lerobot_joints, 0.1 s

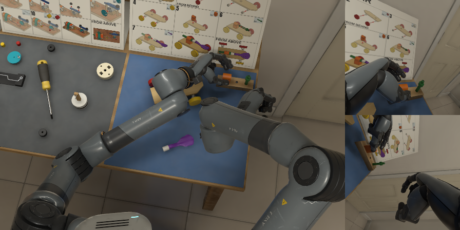R joints 129 50 -131 117 -127 81 -98, 555 -235 152, 23 -73 -64, 96 6 27, 14, tips 17 25 108, 26 67 109, 6 44 75, -13 40 67. L joints 37 14 -39 85 25 -41 76, 681 -98 66, 10 -80 -59, -99 -10 -2, 37, tips 17 -20 123, 26 -74 125, 6 -74 125, -13 -40 67. Torso joints 589. Camera 51 -93 1289, 35 9 -93, 25 -97 0
{"right_j1.pos": 129.5, "right_j2.pos": 50.3, "right_j3.pos": -131.0, "right_j4.pos": 117.1, "right_j5.pos": -127.1, "right_j6.pos": 80.6, "right_j7.pos": -97.7, "right_grip.pos": 15, "right_thumb_x.pos": 17.1, "right_thumb_y.pos": 24.9, "right_thumb_z.pos": 108.0, "right_index_x.pos": 25.8, "right_index_y.pos": 67.2, "right_index_z.pos": 108.8, "right_middle_x.pos": 5.6, "right_middle_y.pos": 43.7, "right_middle_z.pos": 74.8, "right_ring_x.pos": -13.1, "right_ring_y.pos": 40.0, "right_ring_z.pos": 66.8, "left_j1.pos": 37.5, "left_j2.pos": 14.4, "left_j3.pos": -38.6, "left_j4.pos": 85.2, "left_j5.pos": 25.3, "left_j6.pos": -40.7, "left_j7.pos": 76.4, "left_grip.pos": 38, "left_thumb_x.pos": 17.1, "left_thumb_y.pos": -20.4, "left_thumb_z.pos": 123.4, "left_index_x.pos": 26.0, "left_index_y.pos": -73.7, "left_index_z.pos": 124.8, "left_middle_x.pos": 5.6, "left_middle_y.pos": -73.9, "left_middle_z.pos": 124.5, "left_ring_x.pos": -13.1, "left_ring_y.pos": -40.2, "left_ring_z.pos": 66.7, "t1.pos": 588.9}

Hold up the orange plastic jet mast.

{"right_j1.pos": 129.5, "right_j2.pos": 50.3, "right_j3.pos": -131.0, "right_j4.pos": 117.1, "right_j5.pos": -127.1, "right_j6.pos": 80.6, "right_j7.pos": -97.6, "right_grip.pos": 15, "right_thumb_x.pos": 17.0, "right_thumb_y.pos": 25.0, "right_thumb_z.pos": 108.0, "right_index_x.pos": 25.9, "right_index_y.pos": 67.5, "right_index_z.pos": 108.7, "right_middle_x.pos": 5.6, "right_middle_y.pos": 43.6, "right_middle_z.pos": 74.8, "right_ring_x.pos": -13.3, "right_ring_y.pos": 40.3, "right_ring_z.pos": 66.4, "left_j1.pos": 36.9, "left_j2.pos": 14.0, "left_j3.pos": -38.9, "left_j4.pos": 84.2, "left_j5.pos": 25.0, "left_j6.pos": -39.5, "left_j7.pos": 75.9, "left_grip.pos": 39, "left_thumb_x.pos": 17.2, "left_thumb_y.pos": -20.2, "left_thumb_z.pos": 123.4, "left_index_x.pos": 25.8, "left_index_y.pos": -74.0, "left_index_z.pos": 125.0, "left_middle_x.pos": 5.6, "left_middle_y.pos": -74.1, "left_middle_z.pos": 124.6, "left_ring_x.pos": -13.2, "left_ring_y.pos": -40.5, "left_ring_z.pos": 66.3, "t1.pos": 588.9}
